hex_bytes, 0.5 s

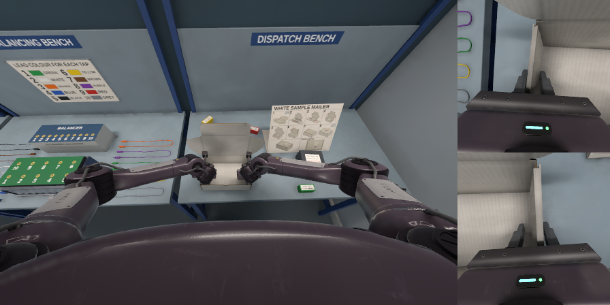R 105 765 337, 10 92 38, 99 -12 3, 38. L -140 753 342, -24 87 43, 97 24 4, 25. Base. Camera 791, 0 85 53, 100 0 0

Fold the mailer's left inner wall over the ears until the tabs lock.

7E78107FC800800800A718008008007FD806815CA5800800800
